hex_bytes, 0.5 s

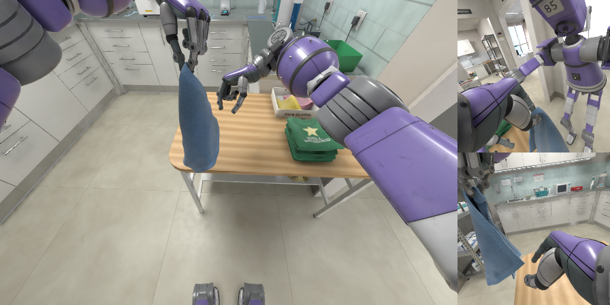R -3 291 412, -27 76 -59, -91 -1 41, 16, tips 15 25 124, 15 68 125, 7 43 73, -10 40 65. L -84 134 327, -3 93 -38, -86 17 49, 0, tips 18 -39 123, 16 -55 124, 6 -45 63, -10 -43 56. Base. Head 0 52. Camera 1310, 0 78 62, 100 0 0

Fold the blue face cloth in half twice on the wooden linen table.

9318AA81480A9457F2D638018148008027F5800800800800800800800800800800800800800FFF800800800800800800800800800800800800800800800800800
